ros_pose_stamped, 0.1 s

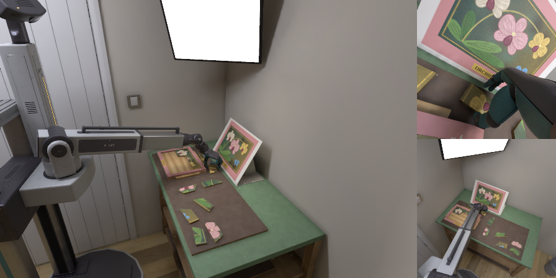R 792 274 41, 0 0 -100, 100 -5 0, 60, tips 15 10 122, 24 85 123, 6 85 122, -9 31 79, -18 32 71. Base. Camera 491 -1055 868, 18 89 -42, 98 -20 0
pose: {position: {x: 0.7918, y: 0.2739, z: 0.0411}, orientation: {x: -0.725, y: -0.689, z: 0.000, w: 0.001}}
gripper: {position: 0.0600}
thumb: {thumb_x: 0.0151, thumb_y: 0.0101, thumb_z: 0.1218}
index: {index_x: 0.0236, index_y: 0.0852, index_z: 0.1231}
middle: {middle_x: 0.0062, middle_y: 0.0849, middle_z: 0.1225}
ring: {ring_x: -0.0085, ring_y: 0.0311, ring_z: 0.0786}
little: {little_x: -0.0183, little_y: 0.0323, little_z: 0.0707}
base: {forward: 0.0000, left: 0.0000, turn_left: 0.000}

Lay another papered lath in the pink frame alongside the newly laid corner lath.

pose: {position: {x: 0.7924, y: 0.2745, z: 0.0299}, orientation: {x: -0.725, y: -0.689, z: 0.000, w: 0.001}}
gripper: {position: 0.0598}
thumb: {thumb_x: 0.0151, thumb_y: 0.0098, thumb_z: 0.1218}
index: {index_x: 0.0236, index_y: 0.0848, index_z: 0.1230}
ring: {ring_x: -0.0086, ring_y: 0.0312, ring_z: 0.0777}
little: {little_x: -0.0176, little_y: 0.0324, little_z: 0.0710}
base: {forward: -0.0001, left: 0.0000, turn_left: 0.000}
